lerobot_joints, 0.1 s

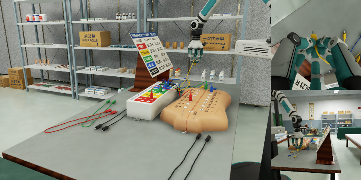R joints -22 36 104 0 40 -120, 553 201 162, 0 1 -100, -78 62 0, 3, tips 0 -14 143, 12 -2 146, 4 6 144, -5 4 144, -9 -4 147. Torso joints 767. Base. Camera -803 1118 395, 91 -31 -27, -33 -95 -1
{"j1.pos": -22.0, "j2.pos": 35.7, "j3.pos": 103.9, "j4.pos": 0.5, "j5.pos": 40.2, "j6.pos": -119.8, "grip.pos": 2, "thumb_x.pos": 0.0, "thumb_y.pos": -14.4, "thumb_z.pos": 143.5, "index_x.pos": 12.1, "index_y.pos": -2.1, "index_z.pos": 146.0, "middle_x.pos": 4.0, "middle_y.pos": 6.3, "middle_z.pos": 144.0, "ring_x.pos": -4.7, "ring_y.pos": 4.4, "ring_z.pos": 143.9, "little_x.pos": -9.1, "little_y.pos": -4.3, "little_z.pos": 146.6, "t1.pos": 766.6, "forward.pos": 0.0, "left.pos": 0.0, "turn_left.pos": 0.0}

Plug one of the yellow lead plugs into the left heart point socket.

{"j1.pos": -21.3, "j2.pos": 35.3, "j3.pos": 103.4, "j4.pos": -0.3, "j5.pos": 41.1, "j6.pos": -117.9, "grip.pos": 4, "thumb_x.pos": 0.0, "thumb_y.pos": -0.3, "thumb_z.pos": 134.4, "index_x.pos": -15.9, "index_y.pos": 4.9, "index_z.pos": 125.0, "middle_x.pos": -10.0, "middle_y.pos": -13.8, "middle_z.pos": 126.0, "ring_x.pos": 10.3, "ring_y.pos": -13.7, "ring_z.pos": 125.8, "little_x.pos": 19.0, "little_y.pos": 6.7, "little_z.pos": 123.5, "t1.pos": 766.5, "forward.pos": -0.1, "left.pos": 0.2, "turn_left.pos": 0.0}
